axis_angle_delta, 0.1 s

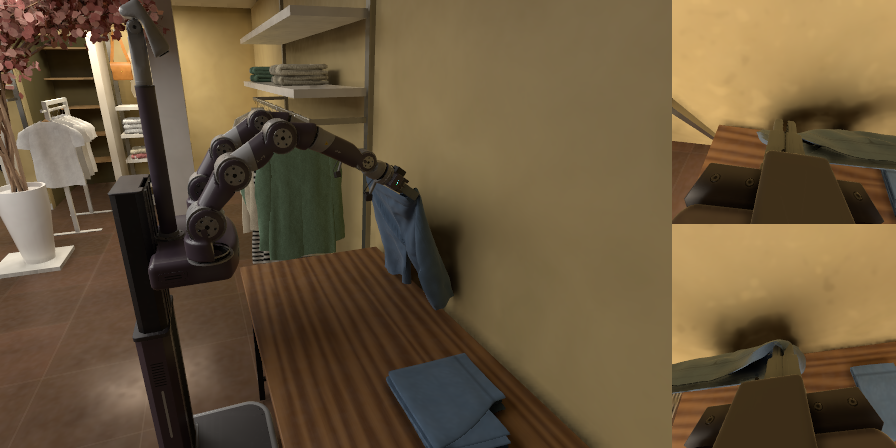R 726 -174 491, 81 2 -59, 3 -100 1, 3. L 727 165 490, 81 -3 -58, -3 -100 0, 6. Base. Camera 84 -1291 877, 29 89 -36, 95 -32 -1

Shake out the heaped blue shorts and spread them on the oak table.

right position: -5.8 0.1 -7.2; rotation: -0.01 1.00 0.06 4.5; gripper: 0.5
left position: -5.8 0.1 -7.2; rotation: 0.03 1.00 -0.06 4.7; gripper: 0.0
base: 0.0 0.0 0.0
